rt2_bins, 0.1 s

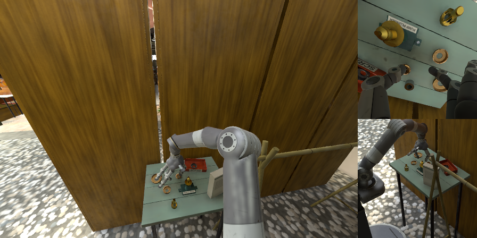R 613 77 76, -1 1 -100, -34 94 1, 57, tips 0 -41 176, 30 122 160, 0 39 178, -30 125 157. Base. Camera 31 142 776, 90 -14 -42, -15 -99 0

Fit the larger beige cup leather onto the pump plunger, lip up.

0 119 141 127 129 128 130 158 128 128 128 128 128 128 128 128 128 128 128 128 128 128 128
